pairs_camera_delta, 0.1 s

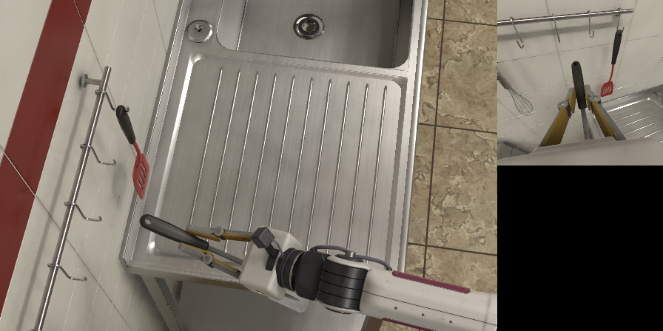R -90 126 1380, -84 -19 51, 36 -90 26, 21. Camera 1761, -4 -42 -91

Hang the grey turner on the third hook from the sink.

position x=-21 y=-7 z=-50 rotation rx=-5.9 ry=+1.3 rz=+0.2 grip=-21
